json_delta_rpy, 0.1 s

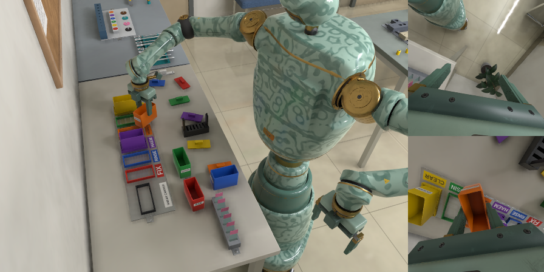R 458 -416 99, 0 0 -100, -38 93 0, 43. L 270 410 178, 1 -1 -100, 0 100 -1, 110. Base. Camera 823 631 1039, -37 -60 -71, -85 53 0

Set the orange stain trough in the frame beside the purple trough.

{"right": {"position": {"x": 12.8, "y": 0.1, "z": 0.6}, "rotation": {"roll": -0.1, "pitch": -0.1, "yaw": -6.1}, "grip": 0.36}}
